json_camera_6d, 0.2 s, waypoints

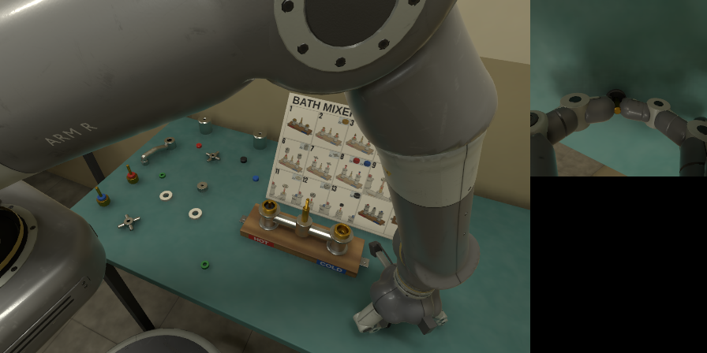R 250 293 614, 6 70 72, 96 -25 16, 3, tips 0 -16 157, 30 99 174, 0 11 160, -30 100 174. Camera 661, 1 -71 -70
{"arm": {"position": [0.250, 0.293, 0.614], "rotation": [-0.284, -0.675, 0.681, 0.957, -0.246, 0.155], "gripper": 0.003, "thumb": [0.000, -0.016, 0.157], "index": [0.030, 0.099, 0.174], "middle": [0.000, 0.011, 0.160], "ring": [-0.030, 0.100, 0.174]}}

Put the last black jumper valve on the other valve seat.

{"arm": {"position": [0.245, 0.274, 0.609], "rotation": [-0.284, -0.675, 0.681, 0.957, -0.245, 0.156], "gripper": 0.000, "thumb": [0.000, -0.013, 0.156], "index": [0.030, 0.096, 0.176], "middle": [0.000, 0.005, 0.157], "ring": [-0.030, 0.098, 0.175]}}
